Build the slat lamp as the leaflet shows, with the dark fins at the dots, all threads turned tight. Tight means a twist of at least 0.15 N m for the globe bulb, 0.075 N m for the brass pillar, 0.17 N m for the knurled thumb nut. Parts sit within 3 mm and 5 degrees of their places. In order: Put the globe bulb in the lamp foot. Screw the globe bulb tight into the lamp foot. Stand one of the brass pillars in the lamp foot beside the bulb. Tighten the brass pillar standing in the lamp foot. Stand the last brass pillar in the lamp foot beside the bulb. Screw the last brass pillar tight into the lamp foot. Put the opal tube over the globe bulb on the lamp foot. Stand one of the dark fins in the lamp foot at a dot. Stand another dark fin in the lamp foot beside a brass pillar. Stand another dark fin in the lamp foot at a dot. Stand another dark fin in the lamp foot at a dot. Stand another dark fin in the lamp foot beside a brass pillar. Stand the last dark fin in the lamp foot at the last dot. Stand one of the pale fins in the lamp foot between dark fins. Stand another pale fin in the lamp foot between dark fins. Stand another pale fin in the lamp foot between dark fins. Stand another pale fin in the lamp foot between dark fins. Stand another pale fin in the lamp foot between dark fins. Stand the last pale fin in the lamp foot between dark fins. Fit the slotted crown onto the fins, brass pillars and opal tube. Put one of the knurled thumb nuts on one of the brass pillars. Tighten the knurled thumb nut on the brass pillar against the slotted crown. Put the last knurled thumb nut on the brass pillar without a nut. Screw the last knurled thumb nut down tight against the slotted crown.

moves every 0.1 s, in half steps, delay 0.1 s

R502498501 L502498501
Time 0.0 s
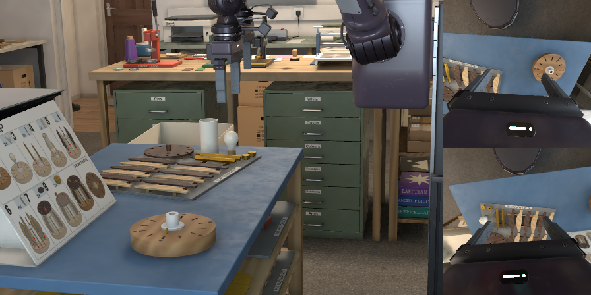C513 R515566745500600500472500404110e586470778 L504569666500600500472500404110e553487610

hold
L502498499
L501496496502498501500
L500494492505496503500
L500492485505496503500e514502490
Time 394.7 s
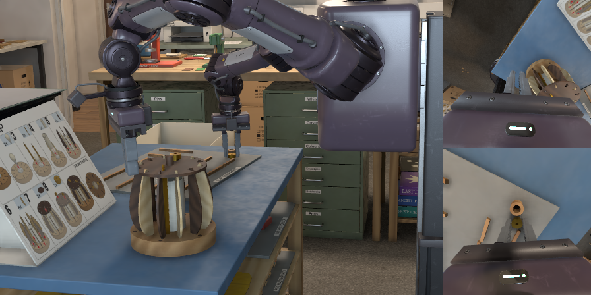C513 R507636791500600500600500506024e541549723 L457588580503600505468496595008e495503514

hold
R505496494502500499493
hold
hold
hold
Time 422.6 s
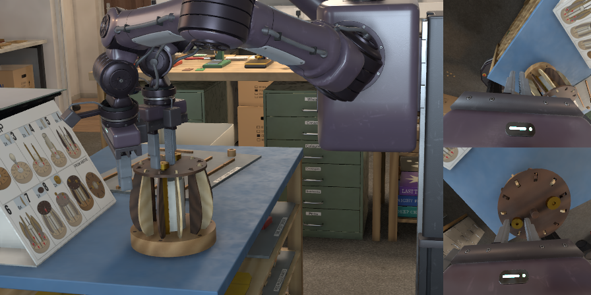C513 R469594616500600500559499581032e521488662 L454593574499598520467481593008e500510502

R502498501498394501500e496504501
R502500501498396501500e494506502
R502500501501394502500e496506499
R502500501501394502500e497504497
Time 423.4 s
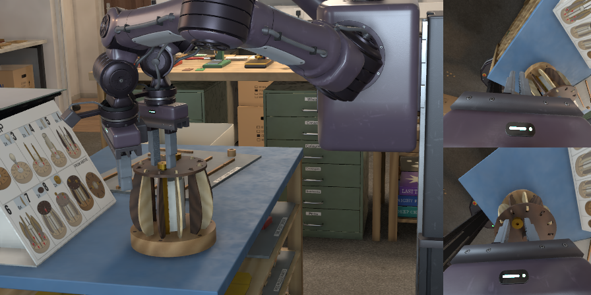C513 R469594616500600500416500554032e523487661 L454593574499598520467481593008e500510502

R503498503500396500500e496506499
R502498501500394500500e497502497
R502500501500394500500e498502494
R502500501500402500485e497504497
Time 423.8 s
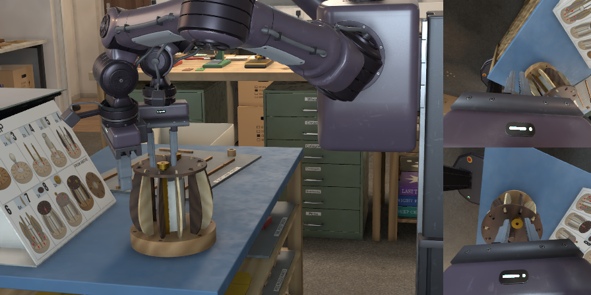C513 R469594616500600500403500476032e523487661 L454593574499598520467481593008e500510503

R502498501500438500500
R502498501
hold
hold
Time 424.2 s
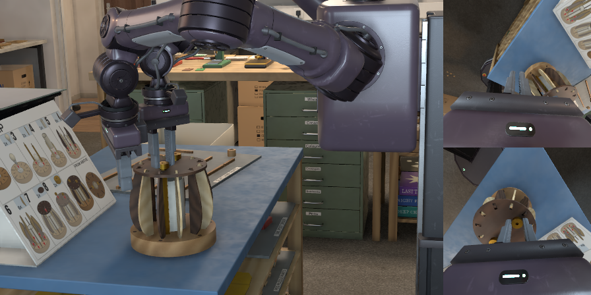C513 R468594616500600500418500442024e523487661 L454593574499598520467481593008e500510503

hold
R504500501500546500492
R504500501500590500500
R502500501498604501500
R502500501498606501500
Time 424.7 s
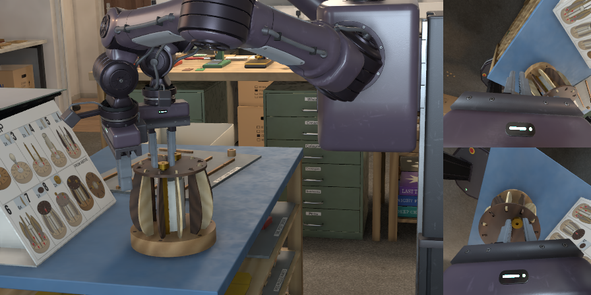C513 R468594616500600500402500482024e521489663 L454593574499598520467481593008e500510503

R502500501500606500500
R502500501500606500500
R502500501498606501500
R502500501498606501500
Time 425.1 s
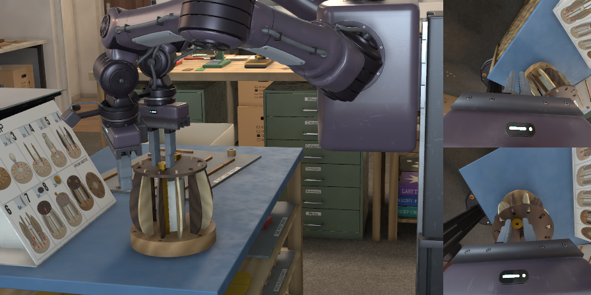C513 R469594616500600500420500560024e517495668 L454593574499598520467481593008e500510502

R502500501500606500500
R502500501500606500500
R502500501500606500500
R501500502500606500500e492516502
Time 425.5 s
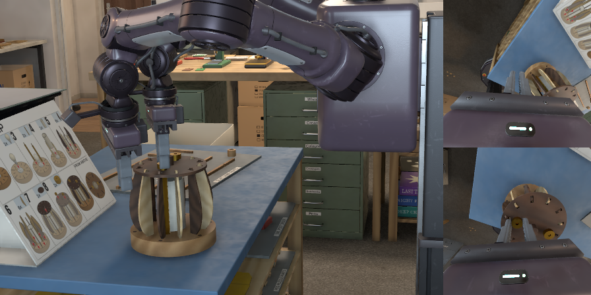C513 R469595616500600500489500599024e514502672 L454593574499598520467481593008e500510502

R501500504500606500500e498506499
R501500504500606500500e501498496
R501500504500606500500e499500496
R501500504500606500500e499500496
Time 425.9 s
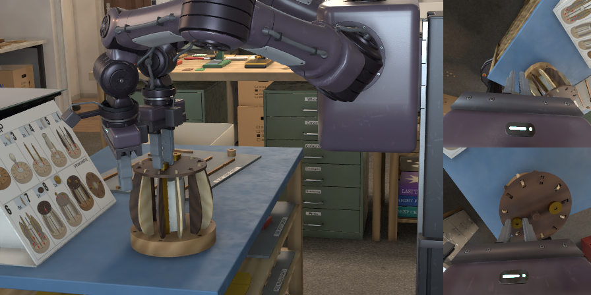C513 R469595616500600500565500576024e513504673 L454593574499598520467481593008e500510502

R501500504500606500500e498500494
R503500503501606502500e497504497
R503500503501606502500e498500494
R503500503500606500500e498502494
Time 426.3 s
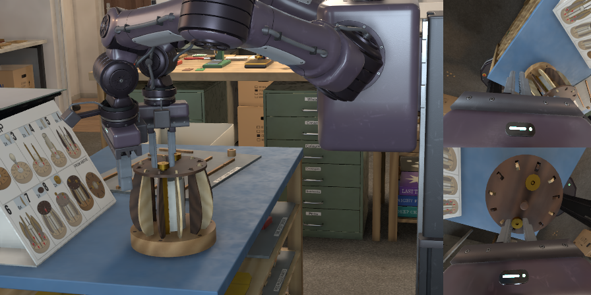C513 R469595616500600500600500505024e513504673 L454593574499598520467481593008e500510503

R503500503500606500500e498502494
R503500503500606500500e498500494
R503500503500606500500e497504497
R503500503500606500500e497506497
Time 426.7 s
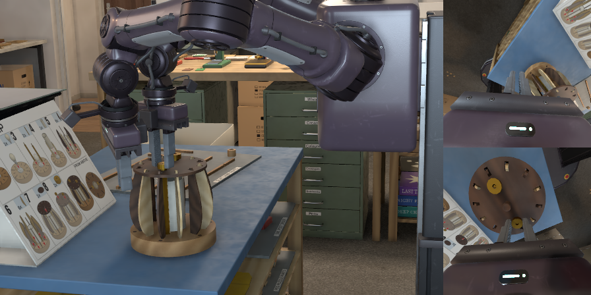C513 R468595616500600500572500431024e513503673 L454593574499598520467481593008e500510503

R503500503500606500500e497506497
R503500503500598500510
R503500503500560500508
R503500503500520500500
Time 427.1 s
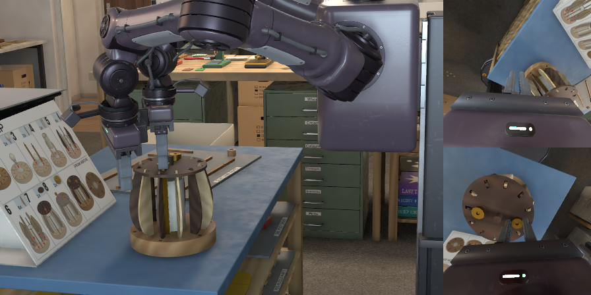C513 R468595616500600500506500400024e512505674 L454593574499598520467481593008e500510503

hold
hold
hold
hold
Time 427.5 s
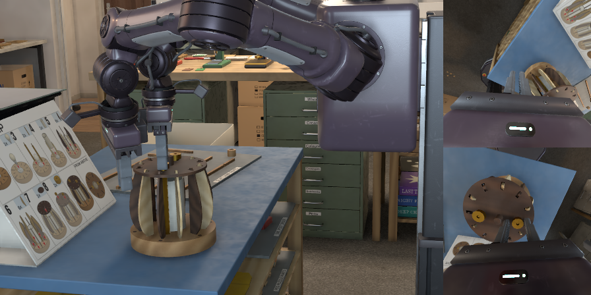C513 R468595616500600500502500400032e512506674 L454593574499598520467481593008e500510503

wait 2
R504498501500454500500e503488491
R504498501500410500500
R504498501500396500500e510474485
R502498501500394500500
